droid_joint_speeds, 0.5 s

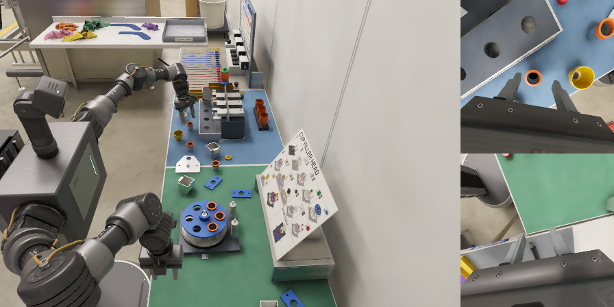R joints 135 44 -121 130 -72 25 -96, 411 -300 1018, 0 0 -100, 100 -5 0, 48. L joints 116 71 -138 52 -69 34 -152, 443 726 885, 18 -18 -97, -71 -71 0, 63. Torso joints 670. Base. Camera 538 -779 1869, 8 77 -64, 100 -8 3

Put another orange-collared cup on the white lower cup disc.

[0.00, 0.00, 0.00, 0.00, 0.00, 0.00, 0.00, 0.56, 0.33, 0.11, 0.19, 0.74, -0.32, -0.54, 0.50, 0.43, 0.000, 0.000, 0.000, 0.000]
